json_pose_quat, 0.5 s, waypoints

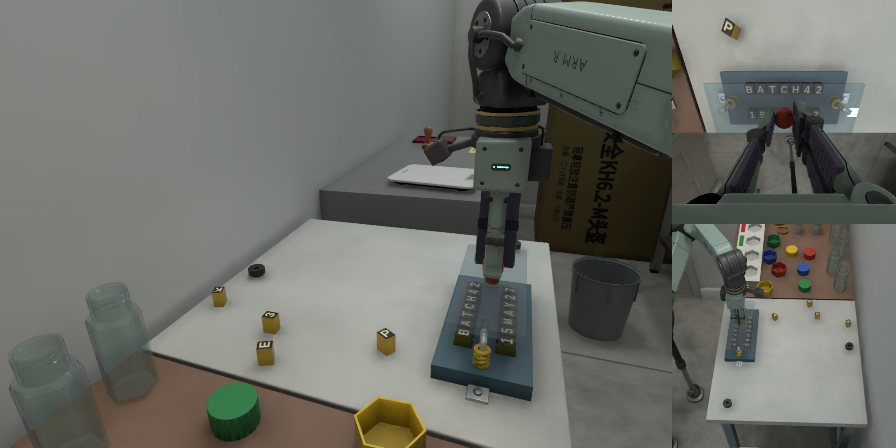R 476 125 106, 0 0 -100, 29 -96 0, 22. Base. Camera 319 585 332, 62 -70 -36, -76 -65 -5
{"arm": {"position": [0.476, 0.125, 0.106], "rotation": [0.001, 0.989, 0.148, -0.001], "gripper": 0.022}, "base": [0.000, 0.000, 0.000]}

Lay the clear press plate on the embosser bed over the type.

{"arm": {"position": [0.476, 0.125, 0.094], "rotation": [0.001, 0.989, 0.149, 0.000], "gripper": 0.018}}
